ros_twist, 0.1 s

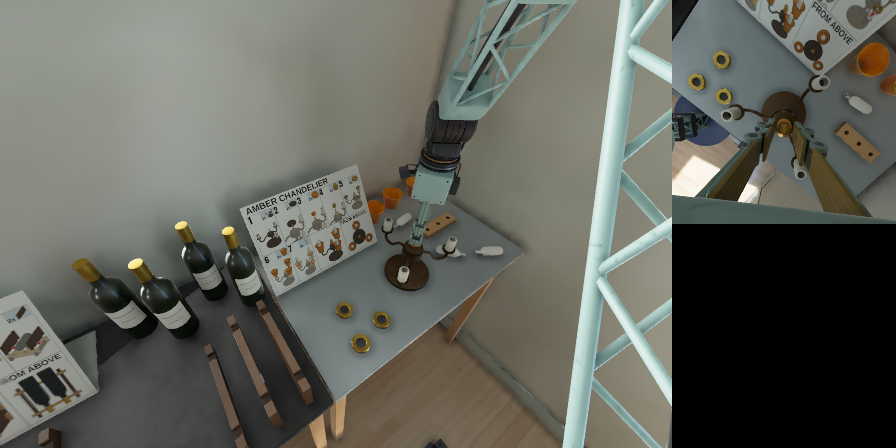R 677 165 192, 0 0 -100, 99 -11 0, 36. Base. Camera 59 233 780, 69 20 -69, 28 -96 0

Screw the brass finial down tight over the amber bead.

twist: {linear: {x: 0.000, y: 0.000, z: 0.000}, angular: {x: -0.01, y: 0.01, z: 1.56}}
gripper: {position: 0.036}
cmd_vel: {linear: {x: 0.000, y: 0.000}, angular: {z: 0.00}}
